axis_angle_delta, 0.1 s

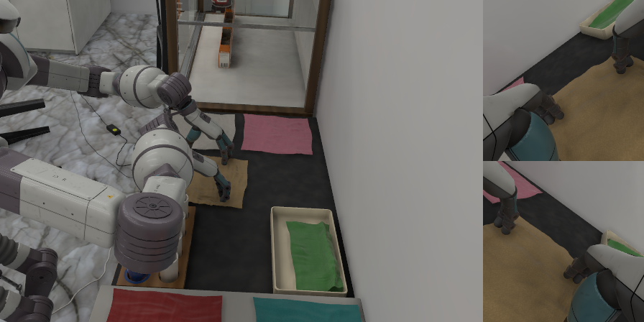R 642 -31 23, -5 1 -100, 98 -17 -5, 118, tips 21 -11 153, 30 127 154, 6 128 154. L 690 155 23, -5 1 -100, -95 31 5, 108, tips 22 6 153, 30 -121 154, 6 -124 154. Base. Camera 483 -1104 927, 21 79 -58, 97 -22 5

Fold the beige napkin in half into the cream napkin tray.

right position: 0.0 0.0 0.2; rotation: 0.36 0.93 -0.08 0.1; gripper: 11.8; thumb: 0.0 0.0 0.0; index: 0.0 0.0 0.0; middle: 0.0 0.0 0.1
left position: 0.0 0.0 0.2; gripper: 10.8; thumb: 0.0 0.0 0.0; index: 0.0 0.0 0.0; middle: 0.0 0.2 0.0
base: 0.0 0.0 0.0
